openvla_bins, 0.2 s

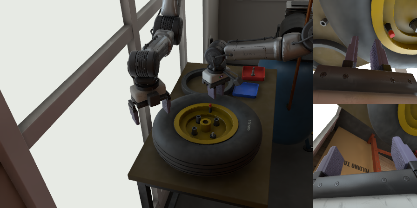R -16 27 939, 10 80 59, 90 -32 29, 94. L 232 -44 1182, 9 80 59, -87 36 -35, 26. Camera 837, -10 -80 -59

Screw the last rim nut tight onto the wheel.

128 128 128 128 128 128 254 143 117 140 121 61 78 70
